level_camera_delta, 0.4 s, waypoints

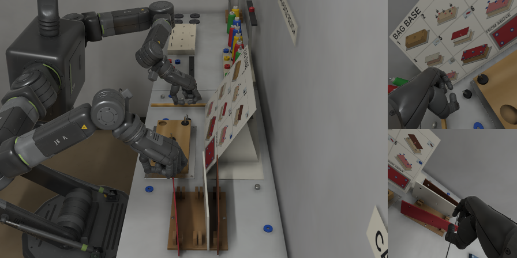R -84 673 755, 0 100 0, 100 0 -3, 9, tips 17 30 106, 17 65 108, 6 43 74, -10 40 66, -21 39 59. L -42 799 1254, 7 100 0, -100 7 3, 2, tips 18 -34 104, 19 -58 105, 6 -43 72, -10 -40 65, -21 -39 58. Base. Camera 862, -1 58 81, 100 2 0

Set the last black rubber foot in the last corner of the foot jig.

R501496493500500500501t500499500i500500499m500500500r500500500l499500500 L501513487500500500507t500503502i499493503m500500503r500500501l500501502 B500500500
